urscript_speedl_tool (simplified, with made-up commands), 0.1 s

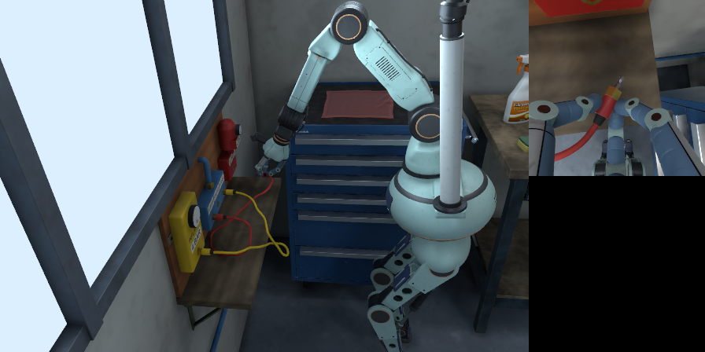R -57 860 1389, -40 91 14, 69 19 70, 8, tips 0 -27 144, 6 1 147, -3 0 146. Camera 1753, -4 53 85, 100 7 0

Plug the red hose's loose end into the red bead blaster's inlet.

speedl(in_tool([0.025, -0.012, -0.028, 0.62, -0.12, -0.21]), a=5)
rq_move(180)
set_thumb([0.000, 0.000, 0.000])
set_index([0.000, 0.000, 0.000])
set_middle([0.000, 0.000, 0.000])
